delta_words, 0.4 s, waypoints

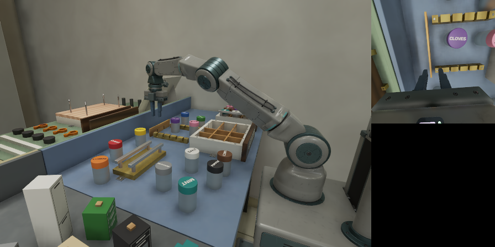R -146 253 958, 0 100 -1, 91 -1 -40, 26. Base. Camera 363, 0 30 95, 100 -2 0

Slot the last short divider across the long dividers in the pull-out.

R left 10 down 14 away 5 cw 2 B500500500
